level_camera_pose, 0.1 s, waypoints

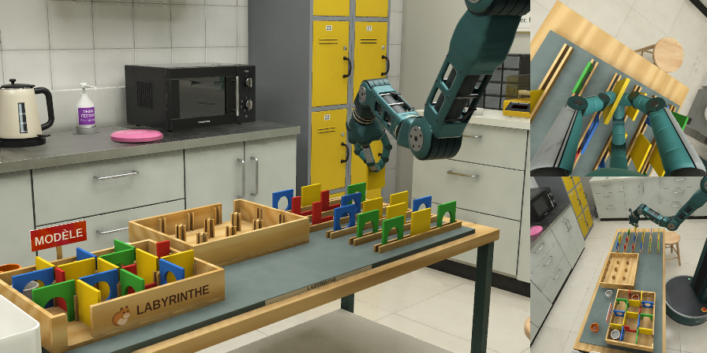R 295 342 1777, 34 88 32, 68 1 -73, 3, tips 0 -13 152, 7 4 150, -7 4 150. Base. Camera 486, 0 20 98, 100 0 0
R574585694534588532568501427003t500500500i500500500m500500500 B500500500

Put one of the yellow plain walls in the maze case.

R561580689527588538580501440000t500517491i490490492m509490492
